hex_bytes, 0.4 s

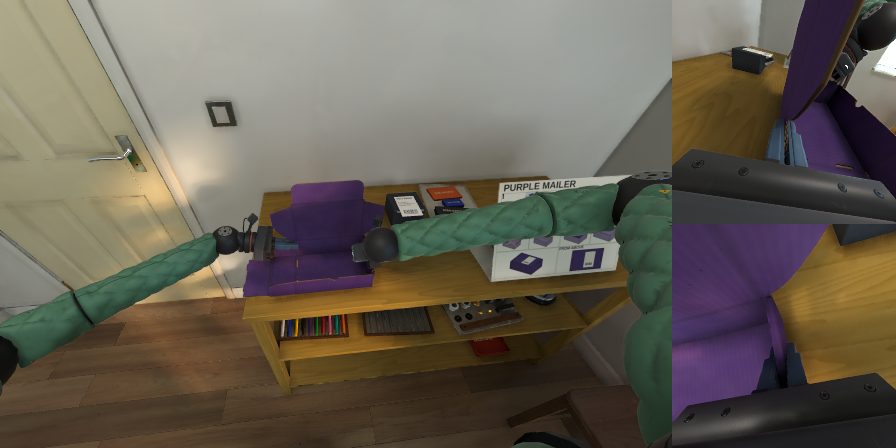R 97 623 526, -6 84 54, 99 1 10, 9. L -133 608 562, 97 20 10, 11 0 -99, 3. Camera 1464, 0 68 74, 100 0 0

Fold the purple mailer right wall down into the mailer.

7828008C2800800800EFD8008017FF800800800F85
